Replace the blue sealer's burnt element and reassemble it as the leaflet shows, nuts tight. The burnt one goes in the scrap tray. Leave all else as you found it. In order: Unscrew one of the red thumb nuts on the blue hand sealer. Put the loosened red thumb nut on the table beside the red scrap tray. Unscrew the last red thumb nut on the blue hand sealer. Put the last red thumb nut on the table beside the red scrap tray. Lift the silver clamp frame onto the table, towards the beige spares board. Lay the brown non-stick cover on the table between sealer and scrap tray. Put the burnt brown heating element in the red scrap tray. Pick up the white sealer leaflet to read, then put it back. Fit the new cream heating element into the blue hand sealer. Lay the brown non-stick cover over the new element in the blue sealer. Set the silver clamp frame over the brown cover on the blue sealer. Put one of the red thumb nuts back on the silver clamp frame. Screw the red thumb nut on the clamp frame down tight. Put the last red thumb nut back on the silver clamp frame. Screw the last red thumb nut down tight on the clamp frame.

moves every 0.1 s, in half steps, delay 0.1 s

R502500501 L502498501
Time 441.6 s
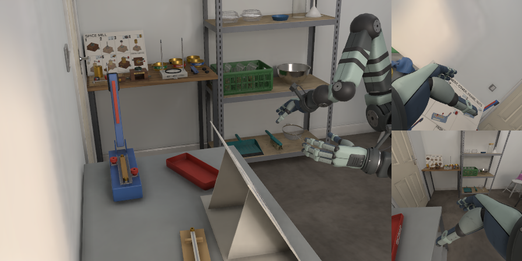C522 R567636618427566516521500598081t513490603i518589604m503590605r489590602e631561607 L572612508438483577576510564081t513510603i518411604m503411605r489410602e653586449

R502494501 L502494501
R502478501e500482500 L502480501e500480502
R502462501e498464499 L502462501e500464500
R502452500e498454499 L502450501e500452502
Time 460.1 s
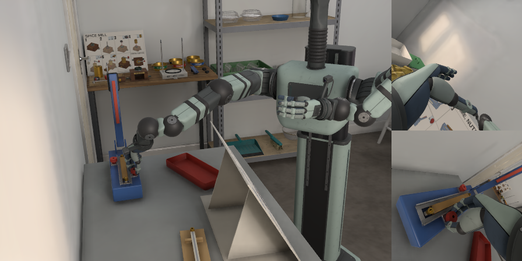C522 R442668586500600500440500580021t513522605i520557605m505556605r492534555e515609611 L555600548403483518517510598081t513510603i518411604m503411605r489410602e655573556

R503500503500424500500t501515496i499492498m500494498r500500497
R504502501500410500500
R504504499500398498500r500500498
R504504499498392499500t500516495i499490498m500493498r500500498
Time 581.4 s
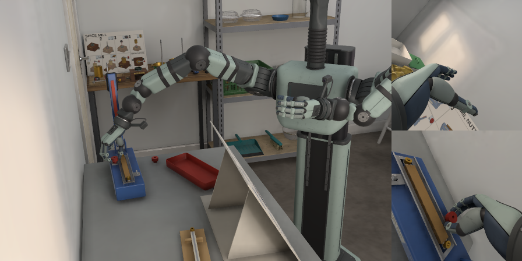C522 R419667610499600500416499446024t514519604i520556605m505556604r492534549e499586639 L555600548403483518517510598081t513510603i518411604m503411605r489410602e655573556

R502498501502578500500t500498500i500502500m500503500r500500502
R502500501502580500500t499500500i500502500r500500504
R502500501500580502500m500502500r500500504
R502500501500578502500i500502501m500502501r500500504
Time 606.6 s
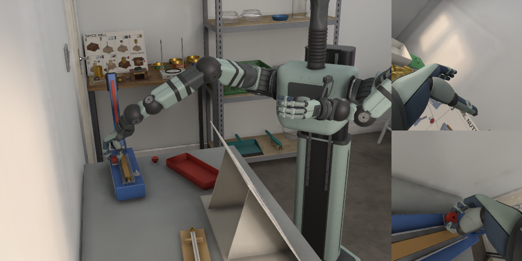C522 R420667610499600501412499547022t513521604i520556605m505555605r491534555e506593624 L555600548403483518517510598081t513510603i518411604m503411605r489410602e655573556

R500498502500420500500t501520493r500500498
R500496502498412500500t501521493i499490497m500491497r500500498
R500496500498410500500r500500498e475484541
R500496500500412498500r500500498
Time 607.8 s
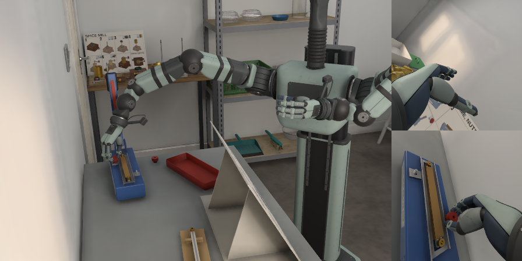C522 R419667610499600501442500418018t514523604i520554605m505553604r491536548e492591647 L555600548403483518517510598081t513510603i518411604m503411605r489410602e655573556

R502498500500502500500t500505499i500498500m501498500
R502498500500506500500t501500500i500501500m501500500r500499501
R502498500500518500500t501500500m500501500
R502498500500534500500t500500499i500501500
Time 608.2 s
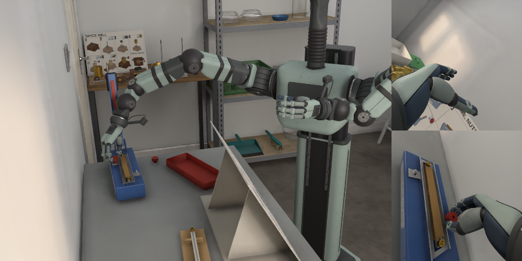C522 R419667610499600500441500419021t514521604i520555605m506554605r491536547e493591647 L555600548403483518517510598081t513510603i518411604m503411605r489410602e655573556

R502496500500556500500t500500499i500501500m500501500
R504498501500572500500t500498500i500503500m500503500
R504496501500576502500t501497500i500503500m500504500
R502498501502576501500
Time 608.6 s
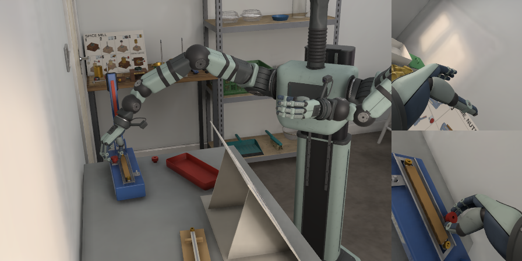C522 R419667610500600500416500446024t514519604i520557605m506556605r491535548e499586639 L555600548403483518517510598081t513510603i518411604m503411605r489410602e655573556

R503498503502576500500t499499500i500502500m500503500r500499503
R503500503500578500500i500502500m500503500r500499505
R502498501500580502500
R502498501500580502500t499500500i500501500r500500504
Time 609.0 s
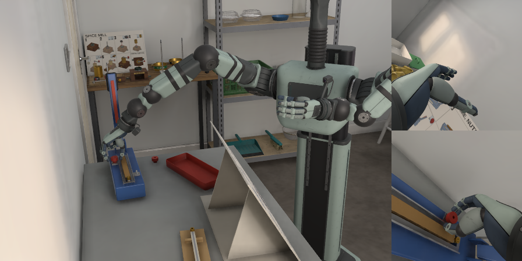C522 R420667610500600500400500499030t514517604i520560605m506560605r491534551e505585630 L555600548403483518517510598081t513510603i518411604m503411605r489410602e655573556

R502498501500570502500
R502500501500556502500i500501500r500500502
R502500501502532500500
R503498503502512500500
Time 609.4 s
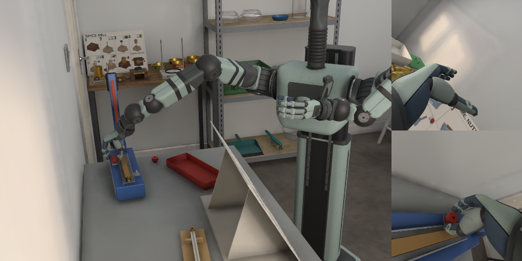C522 R420667610499600500412499548031t513517604i520561605m506561605r491534555e506593624 L555600548403483518517510598081t513510603i518411604m503411605r489410602e655573556

hold
hold
Rt500501500i500499500m500499500
R500500500500498500500t500504500i500496500m500495500
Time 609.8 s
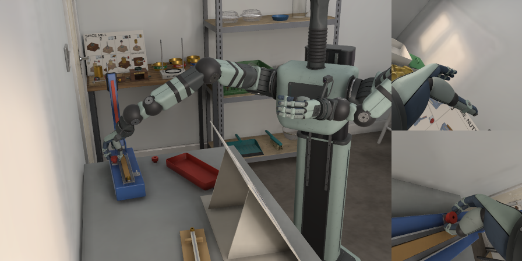C522 R420667610499600501415499553032t513517604i520561605m506561605r491534555e506594623 L555600548403483518517510598081t513510603i518411604m503411605r489410602e655573556

R500500502500496500500
R502498501500492500500t499504500i500496500m500495500
R502496501500482500500t499503500i500496500m500496500
R502498501500466500500t499498500i500496500
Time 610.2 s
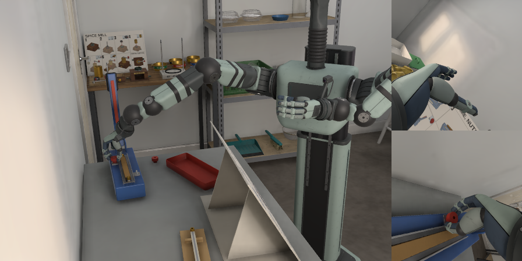C522 R420667610499600501414499550024t513520604i520557605m505556605r491534555e506594623 L555600548403483518517510598081t513510603i518411604m503411605r489410602e655573556

R500498502498442500500t500506499i500499500m500498499e504468516
R502498501498420499500t501514497i499497499m500495498r500500498
R502496501500412498500t502521494i499493498m499492497
R500496502500410500500t501521493i499492497m499491496r500500498
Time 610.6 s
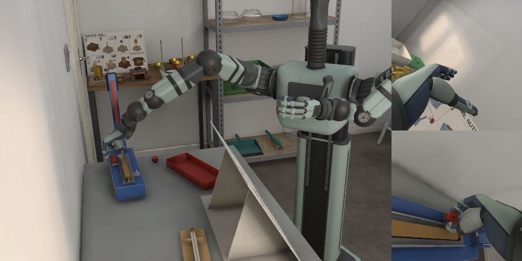C522 R420667610499600501401499513020t513522604i520555605m505554605r491534555e507587627 L555600548403483518517510598081t513510603i518411604m503411605r489410602e655573556

R500498500498412500500t500519493i499491497r500500498
R500496500498412500500t500521493i498489497m500489496r500500498
R500496498500406498500r500500498
R500498498500408498500r500500498
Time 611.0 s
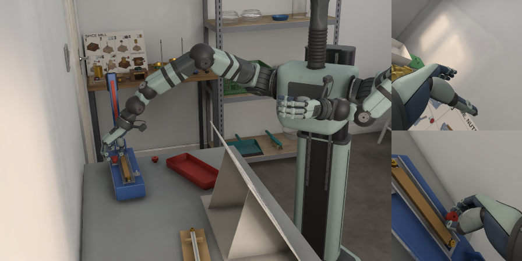C522 R420667610499600501413500451018t514523604i520554605m504553605r491534552e500585638 L555600548403483518517510598081t513510603i518411604m503411605r489410602e655573556

R502498500498438500500
Rt499522492i499491497m500491496r500501498
hold
R502496500t498521493m500492497r500501498
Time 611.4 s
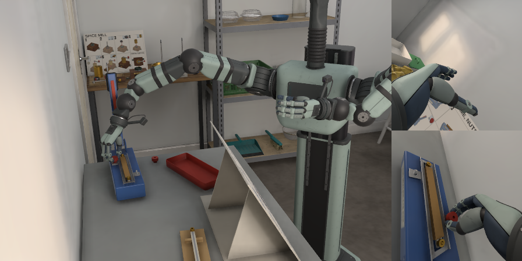C522 R419667610499600500442500418018t515522604i519554605m505552605r491534550e492591647 L555600549403483518517510598081t513510603i518411604m503411605r489410602e655573556

Rt498516495i499494498m500494497
R502498500500502500500t500505499i500498499m500498499r500499500
R502496500500506500500t501500500i500501500m500500499r500499501
R502496500500518500500t501500500m500501500
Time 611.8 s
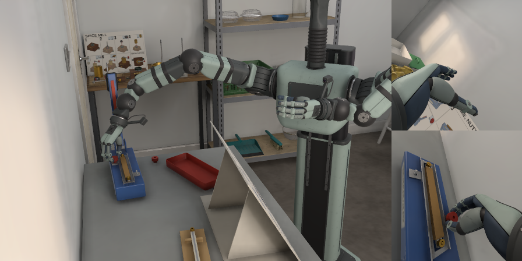C522 R419667610499600500442500419019t514522604i519554605m505553605r491535548e492591647 L555600548403483518517510598081t513510603i518411604m503411605r489410602e655573556

R502498501500534500500t500500499i500501500
R502498501500554502500t500500499i500501500m500501500
R504498501500572502500t500498500i500503500m500503500
R504496501500578502500t500496500i500505500m500506500r500500502
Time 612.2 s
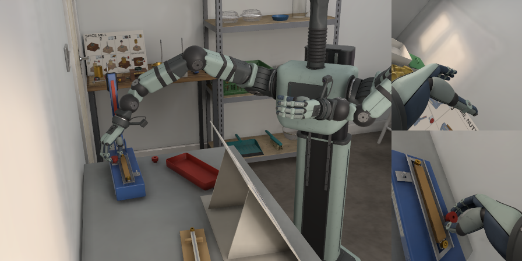C522 R419667610499600500424500435023t514519604i520556605m505554605r491534549e497587642 L555600548403483518517510598081t513510603i518411604m503411605r489410602e655573556

R502498501502576500500t499497500m500506500r500500504e540500443
R502498501502576500500t499499500m501504500r500499505
R502500501500578502500t499501500i500502500
R502498501500580502500r500500502
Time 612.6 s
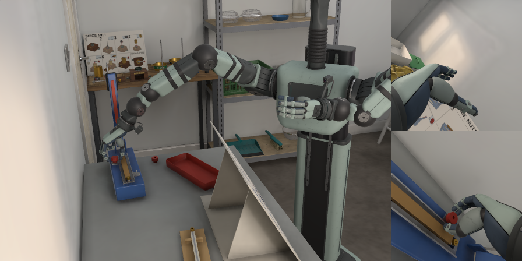C522 R419667610500600501401500485031t514516604i520560605m505561605r491534553e505585631 L555600548403483518517509598081t513510603i518411604m503411605r489410602e655573556

R503498503500580502500r500500501
R502498501500570502500t499500500r500500501
R502500501500556500500
R502500501500532500500
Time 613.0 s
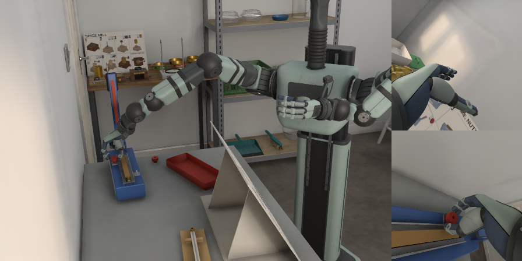C522 R420667610499600501408499540031t513517604i520562605m505561605r491534555e507591624 L555600548403483518517510598081t513510603i518411604m503411605r489410602e655573556

hold
R503498503
hold
Rt500501500m500499500
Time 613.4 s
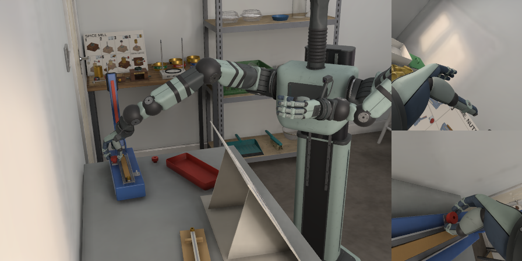C522 R420667610499600500415499553032t513517604i520562605m505561605r491534555e506594623 L555600548403483518517510598081t513510603i518411604m503411605r489410602e655573556

Rt500505500i500496500m500496500
R500498502500498500500
R502498501500496500500t500504500i500496500m500496500
R502498501500494500500t500499500i500496500m500496500
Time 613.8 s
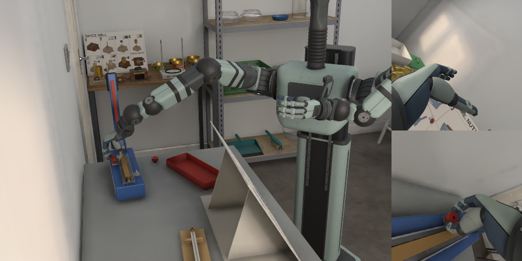C522 R420667610499600501415499552025t513520604i520558605m505557605r491534555e506594623 L555600548403483518517510598081t513510603i518411604m503411605r489410602e655573556

R502498501500482500500i500496500
R500498502500466500500t500503499i501500500m500499500
R502498501500442500500t501511498i500498499m500497499r500500498
R502498501500420500500
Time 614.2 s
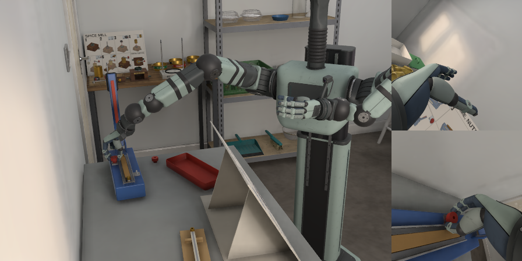C522 R420667610499600501406499535022t513521604i520555605m505555605r491534555e507591624 L555600548403483518517510598081t513510603i518411604m503411605r489410602e655573556

R500496502500412498500t500510498i499497499m500496498r500500497
R500496500500410498500t499511497i499496499m500495498
R500498500498412500500t499513496i499494498m499493497r500500498
R500496500498412500500t500516495i499494498r500500498
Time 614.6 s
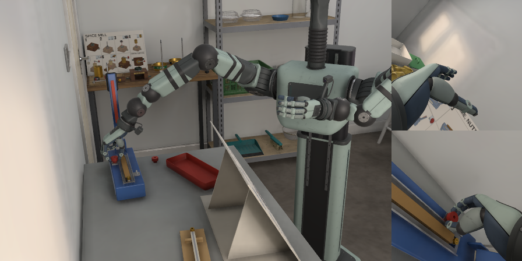C522 R420667610500600502404500473020t514523604i520555605m505555605r491534552e504585632 L555600548403483518517510598081t513510603i518411604m503411605r489410602e655573556

R500496500498406500500t500518494i499493498m500492496r500500498
R500496500500408500500t500520493i499492498m500491496r500500498
R500496500500438500500r500501498
R500496500i499493498r500501498
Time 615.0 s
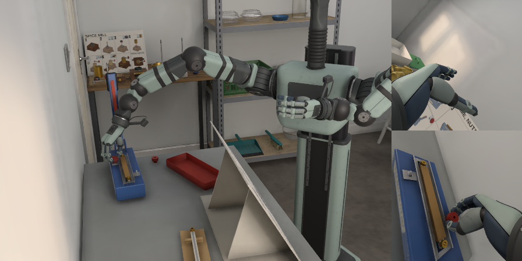C522 R420667610499600501438500421019t514523604i520554604m505554604r491534549e495589645 L555600549403483518517510598081t513510603i518411604m503411605r489410602e655573556

Rt499520493m500492497
hold
Rt499515496i499495499m500494498r500501499
R500496500498502500500t500505499i500498500m500498499r500501500
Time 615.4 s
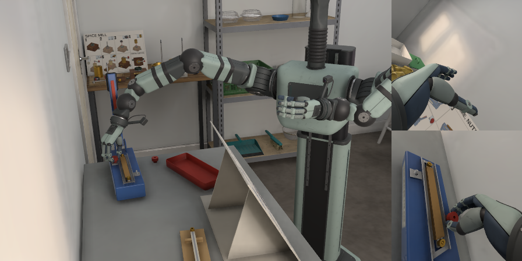C522 R420667610499600501442501418019t514523604i519554604m505554604r491535548e492591647 L555600548403483518517510598081t513510603i518411604m503411605r489410602e655573556

R500496500498506500500t501500500i500501500m499500500r500500501
R500496500500518500500t501500500m500501500r500499501
R500496500500534500500t500500499i500501500e523484468
R502498500500554500500i500501500m500502500
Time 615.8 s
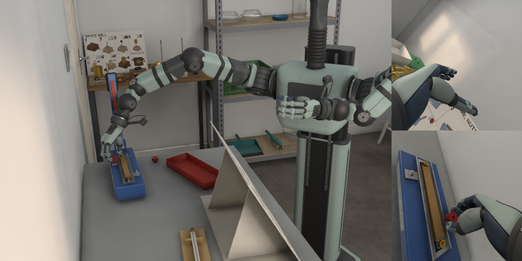C522 R419667610499600500435500424022t514520605i519555605m505555604r491535548e493590646 L555600548403483518517510598081t513510603i518411604m503411605r489410602e655573556

R504498499500572502500t500498500i500503500m500503500
R504496501502578501500t500498500m500503500
R504496501502576501500
R503500503500576500500
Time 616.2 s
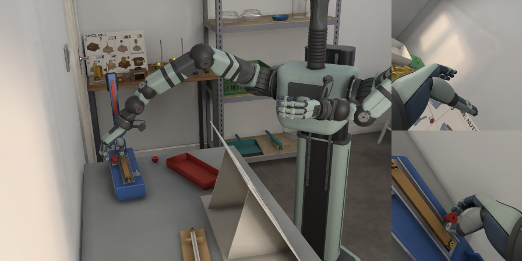C522 R419667610499600501406500465027t514518604i519558605m505558604r491534548e501585636 L555600548403483518517510598081t513510603i518411604m503411605r489410602e655573556

R503500503500578500500i500501500m500502500r500499503
R503498503500580502500t499499500i500502500r500499505
R502498501500580502500i500502501m500502501
R502500501500570502500r500500504
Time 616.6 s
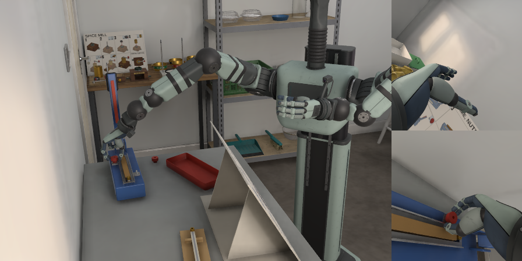C522 R420667610499600500402499521030t513517604i519560605m505560605r491533552e507587627 L555600548403483518517510598081t513510603i518411604m503411605r489410602e655573556

R502500501500556500500i500501500
R502498501500532500500
hold
hold
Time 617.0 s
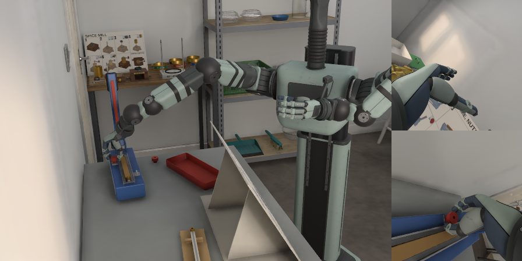C522 R420667610499600500415499553031t513517604i520561605m505561605r491533555e506594624 L555600548403483518517510598081t513510603i518411604m503411605r489410602e655573556

hold
Rt500501501m500498500
Rt500504501i500496501m500495500
R500498502500496500500t500505500i500496500m500495500
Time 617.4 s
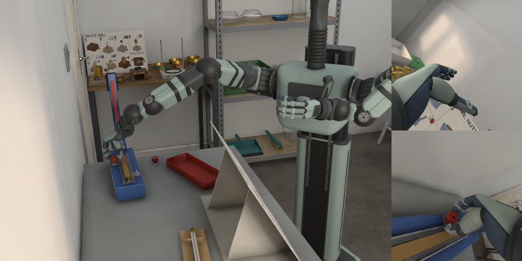C522 R420667610499600500415499552031t513517605i520561605m505560605r491533555e506594623 L555600548403483518517510598081t513510603i518411604m503411605r489410602e655573556

R500498502500492500500t500506500i500495500m500495500
R502498501500482500500t500502500i500499500m500499500
R502498501500466500500t500508498i500497499m500498499
R500498502500442500500t501514496i500494498m500495497r500500498
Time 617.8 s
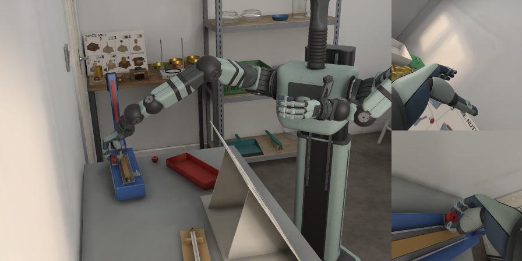C522 R420667610499600501410499544023t513521605i520557605m505556606r491533555e506593624 L555600548403483518517510598081t513510603i518411604m503411605r489410602e655573556

R500498502500422500500t500510497i500496499m500496498
R500496502500412500500t500511497i499496499m500495498r500500497e488472534
R500496500500410500500t500513496i499495499
R500496500498410499500t500515495i499494498m500493497r500500498
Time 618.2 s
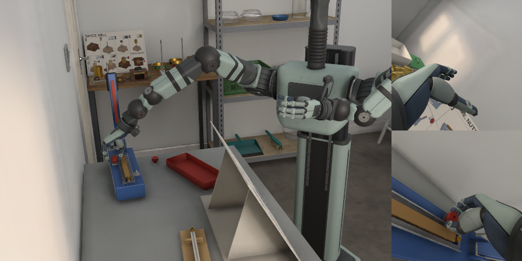C522 R420667610499600501401499489019t514523604i520555605m505555605r491534552e506586629 L555600548403483518517510598081t513510603i518411604m503411605r489410602e655573556

R500496500498410499500t500517494i499493498r500500498
R500496498498406500500t500519494i499492498m500491497r500500498
R500496498498408500500t500520493r500501498
R500496500500440500500r500501498
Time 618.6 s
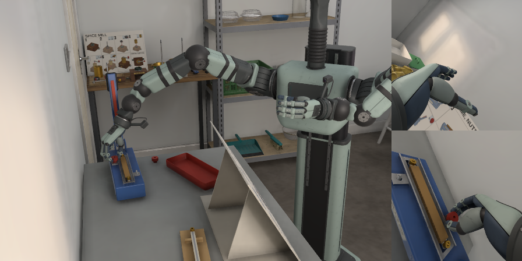C522 R420667610499600501428500431018t514523604i520554605m505554604r491534550e497587641 L555600548403483519517510598081t513510603i518411604m503411605r489410602e655573556

R500496500500476500500t500521493r500501498
hold
hold
Rt499516495i499494498m500494498r500501499
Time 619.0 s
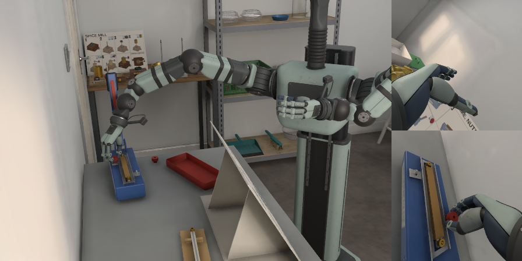C522 R419667610499600501442501419018t514523604i520554605m505554605r491535548e492592647 L555600548403483518517510598081t513510603i518411604m503411605r489410602e655573556

R502496500500506500500t500506498i500498499m500498499r500501500
R502496500500518500500t500499500i500501500m500501500r500500501
R502496500500534502500r500499501
R502496500500554502500i500501500m500501500
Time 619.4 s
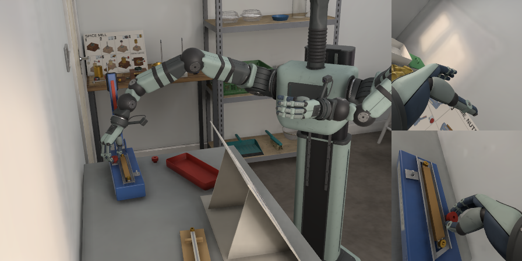C522 R419667610500600501435500424021t514521604i520555605m505555605r491535548e493590646 L555600548403483518517510598081t513510603i518411604m503411605r489410602e655573556

R502496500500572502500t501500500i500501500m500501500
R504496499500576500500t501498500i500503500m500503500
R504498501500576500500t501497499i500504500m500504500
R503500503500576502500
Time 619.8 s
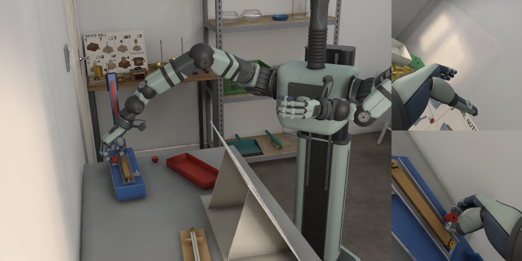C522 R419667610500600500407500464025t514519605i520557605m505557605r491535548e501585637 L555600548403483518517510598081t513510603i518411604m503411605r489410602e655573556

R501500504500578502500t499499500i500502500m500503500r500499503
R502498501502580501500i500502500r500499505
R502498501500578502500
R504500501500570502500t499500500m500501500r500500504
